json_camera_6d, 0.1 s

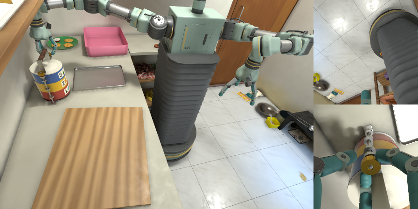R -610 -287 965, -11 71 69, 82 46 -35, 31, tips 0 -23 146, 21 12 147, -20 11 147. L 384 -55 834, -10 72 69, -98 5 -20, 142, tips 0 82 147, 71 -41 147, -71 -41 147. Base. Camera 732, 10 -72 -69
{"right": {"position": [-0.610, -0.287, 0.965], "rotation": [0.566, -0.528, 0.633, 0.817, 0.460, -0.347], "gripper": 0.031, "thumb": [0.000, -0.023, 0.146], "index": [0.021, 0.012, 0.147], "middle": [-0.020, 0.011, 0.147]}, "left": {"position": [0.384, -0.055, 0.834], "rotation": [0.182, 0.696, -0.694, -0.978, 0.054, -0.202], "gripper": 0.142, "thumb": [0.000, 0.082, 0.147], "index": [0.071, -0.041, 0.147], "middle": [-0.071, -0.041, 0.147]}, "base": [0.000, 0.000, 0.000]}

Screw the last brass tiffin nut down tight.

{"right": {"position": [-0.609, -0.287, 0.966], "rotation": [0.692, -0.444, 0.569, 0.713, 0.541, -0.446], "gripper": 0.026, "thumb": [0.000, -0.021, 0.146], "index": [0.016, 0.009, 0.145], "middle": [-0.016, 0.009, 0.145]}, "left": {"position": [0.384, -0.055, 0.834], "rotation": [0.182, 0.696, -0.695, -0.978, 0.054, -0.202], "gripper": 0.142, "thumb": [0.000, 0.082, 0.147], "index": [0.071, -0.041, 0.147], "middle": [-0.071, -0.041, 0.147]}, "base": [0.000, 0.000, 0.000]}
